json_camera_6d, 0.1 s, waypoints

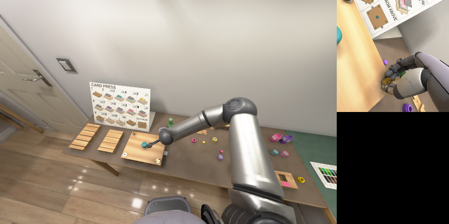R -38 160 693, 0 67 75, -20 -73 65, 11, tips 11 28 104, 19 51 105, 6 53 105, -8 35 48. Base. Head -5 49. Camera 1493, 0 -66 -75
{"arm": {"position": [-0.038, 0.160, 0.693], "rotation": [-0.981, 0.149, -0.128, -0.196, -0.730, 0.654], "gripper": 0.011, "thumb": [0.011, 0.028, 0.104], "index": [0.019, 0.051, 0.105], "middle": [0.006, 0.053, 0.105], "ring": [-0.008, 0.035, 0.048]}, "base": [0.000, 0.000, 0.000], "head": [-0.088, 0.850]}

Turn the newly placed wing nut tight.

{"arm": {"position": [-0.037, 0.159, 0.694], "rotation": [-0.928, -0.278, 0.249, 0.373, -0.698, 0.611], "gripper": 0.000, "thumb": [0.014, 0.032, 0.103], "index": [0.019, 0.050, 0.104], "middle": [0.005, 0.050, 0.104], "ring": [-0.008, 0.035, 0.048]}, "base": [0.000, 0.000, 0.000], "head": [-0.078, 0.848]}
